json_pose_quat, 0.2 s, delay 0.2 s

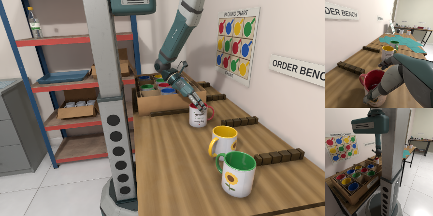R 289 -234 104, 60 0 -80, -1 -100 0, 92, tips 15 -7 124, 21 100 126, 4 100 126. Base. Camera 8 -991 442, 14 90 -41, 98 -17 -5
{"arm": {"position": [0.289, -0.234, 0.104], "rotation": [0.002, 0.949, -0.003, 0.316], "gripper": 0.092, "thumb": [0.015, -0.007, 0.124], "index": [0.021, 0.100, 0.126], "middle": [0.004, 0.100, 0.126]}, "base": [0.000, 0.000, 0.000]}

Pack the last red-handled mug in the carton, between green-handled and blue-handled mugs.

{"arm": {"position": [0.289, -0.234, 0.092], "rotation": [0.002, 0.949, -0.004, 0.315], "middle": [0.004, 0.101, 0.126]}}
